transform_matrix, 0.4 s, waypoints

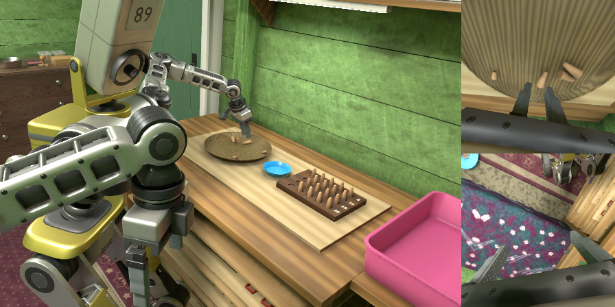R 318 -347 254, 0 0 -100, 0 100 0, 110. L 266 642 71, 28 23 -93, -65 76 -1, 25. Base. Camera 487 -716 636, -18 88 -43, 97 23 6
right matrix: -1.000 0.000 0.000 0.318 0.000 1.000 0.000 -0.347 0.000 0.000 -1.000 0.254; gripper: 0.110
left matrix: -0.704 -0.654 0.277 0.266 -0.613 0.756 0.230 0.642 -0.360 -0.008 -0.933 0.071; gripper: 0.025
base: 0.000 0.000 0.000

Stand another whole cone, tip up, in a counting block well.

left matrix: -0.705 -0.654 0.274 0.265 -0.610 0.757 0.235 0.646 -0.361 -0.002 -0.932 0.063
